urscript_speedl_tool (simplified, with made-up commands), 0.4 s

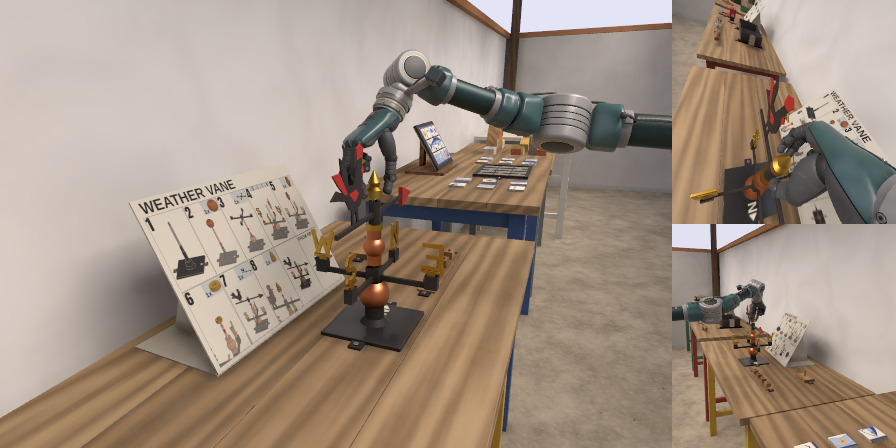R 62 170 798, 9 98 -18, -88 0 -48, 37, tips 15 21 124, 24 73 125, 6 72 125, -10 40 66, -21 39 59. Base. Camera 429, -1 28 96, 100 2 0

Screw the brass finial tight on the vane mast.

speedl(in_tool([-0.001, 0.000, 0.004, -0.14, 0.00, 0.71]), a=5)
rq_move(236)
set_thumb([0.001, 0.021, -0.001])
set_index([-0.002, -0.018, 0.000])
set_middle([0.000, -0.019, -0.001])
set_ring([0.000, 0.000, 0.000])
set_little([0.000, 0.000, 0.000])
set_base([0.000, 0.000, 0.000])
